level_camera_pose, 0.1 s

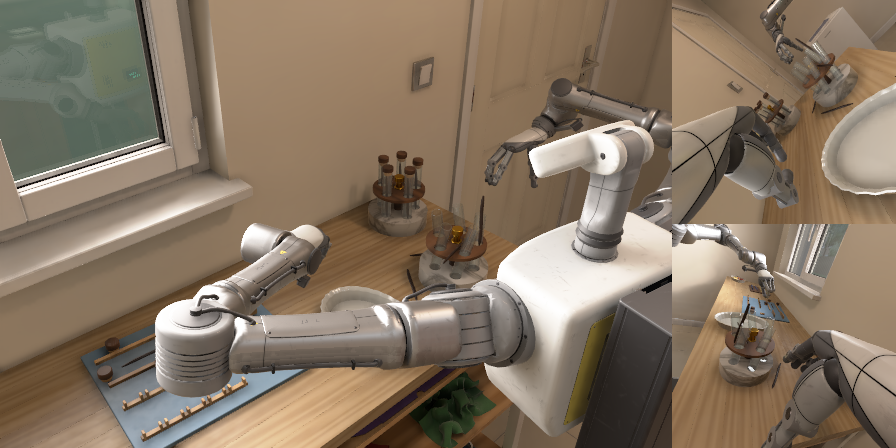R 459 774 1408, -12 93 -35, -97 -18 -16, 104, tips 9 -10 133, 25 112 135, 6 113 135, -11 113 131. L -57 803 1084, -1 92 40, -62 31 -72, 4, tips 17 -36 122, 18 -66 124, 7 -47 80, -11 -44 71. Base. Camera 1799, 0 54 84, 100 1 0
R615694602488593465403482484104t500500500i500500500m500500500r500500500 L486701521499592540438531428004t500500500i500500500m500500500r500500500 B500500500

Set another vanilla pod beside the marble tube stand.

L470704515495595529456524414004
